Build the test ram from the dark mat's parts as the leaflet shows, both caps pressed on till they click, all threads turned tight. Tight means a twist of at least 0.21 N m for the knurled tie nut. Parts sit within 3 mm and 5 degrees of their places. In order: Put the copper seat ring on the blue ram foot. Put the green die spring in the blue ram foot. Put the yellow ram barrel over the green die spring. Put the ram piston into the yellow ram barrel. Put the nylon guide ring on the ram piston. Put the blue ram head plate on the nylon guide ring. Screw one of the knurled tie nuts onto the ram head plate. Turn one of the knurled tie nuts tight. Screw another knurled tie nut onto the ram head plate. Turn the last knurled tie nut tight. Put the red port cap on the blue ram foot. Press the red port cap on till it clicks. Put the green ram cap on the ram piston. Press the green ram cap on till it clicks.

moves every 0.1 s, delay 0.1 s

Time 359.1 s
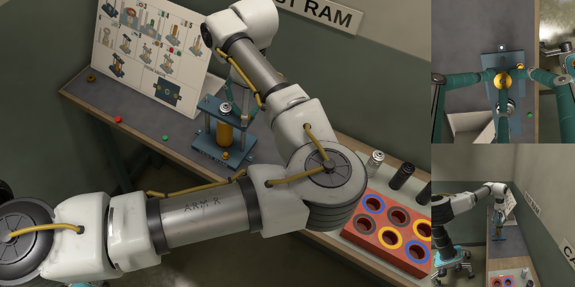C556 R521691402500600499404500472023t500481698i516508699m485509699e537615312

R498498499500573500500
R498499499500573500500
R499498499500573500500e500499499
R499498499500573500500
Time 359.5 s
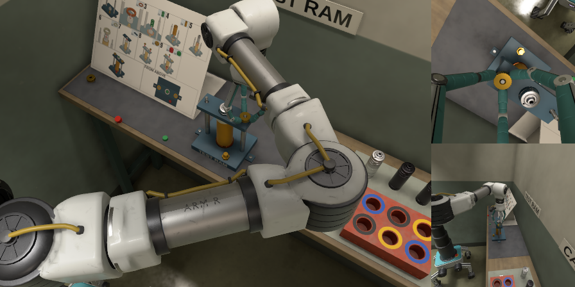C556 R520691402499600500415500552023t500481699i515509699m484509699e537615312

R499498499500574500500i491498498
R499499499500574500500e500500500
R499499499500573500500
R498498499500573500500
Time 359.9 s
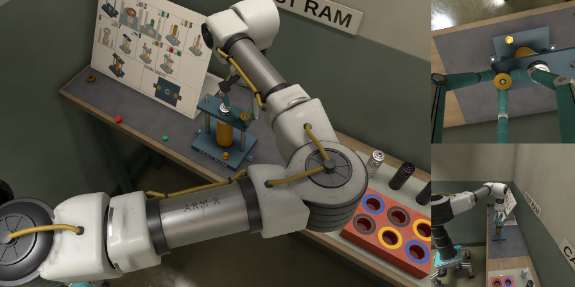C556 R521691402499600500482500598023t500482699i515509699m484509699e537614312

R498498499500573500500e500498499
R498498498500573500500
R498498498500573500500
R498499498500573500500
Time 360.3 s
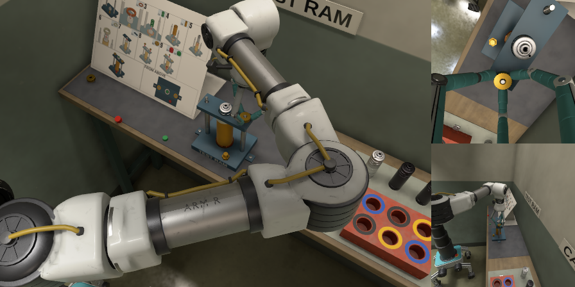C556 R521691402499600500560500580023t500482699i515509699m484509699e537614311

R498499499500573500500t500505498i490496496m511491496e500499499
R498499499500573500500t500507498i488496496m512490496
R498498499500573500500t500508498i487495495m513490495
R498498499500574500500e500500500
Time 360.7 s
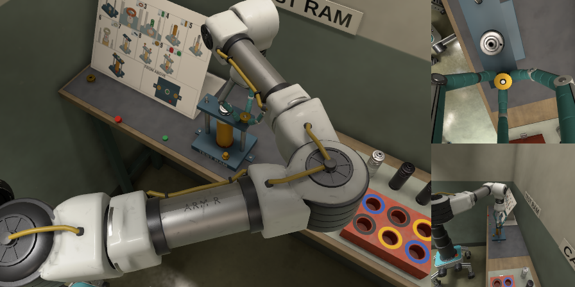C556 R521691402500600500600500510023t500482698i515509699m484508699e537614311

R498498499500574500500
R498498499500549500500t500504499i493498498m507495498
R498498499500504500500t500500499i500500501m500500501
R498498499500462500500t500499500i501501500m499500500e500499499
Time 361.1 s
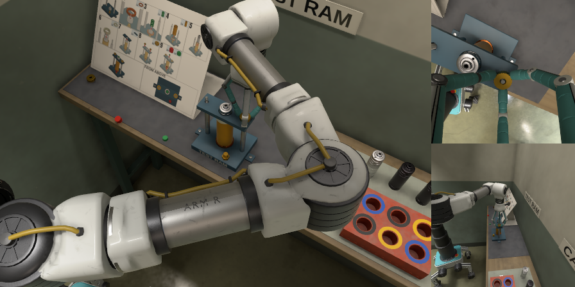C556 R521691402500600500576500436023t500482698i515509699m485509699e537614312

R498499499500437500500t500498500i501501500m498500500
R498499499500429500500i501500499m499501499
R498499499500427500500
R499499499500427500500t500501500e500500499
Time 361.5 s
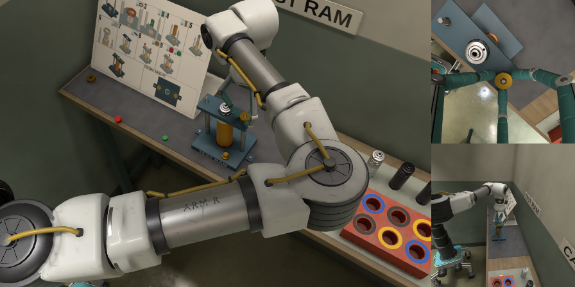C556 R520691402500600500599500483027t500480698i517511699m483509699e537613312

R499498499501427500500t500501500i500499500
R499498499501427500500
R499498499500427500500
R499499500500427500500e500501501
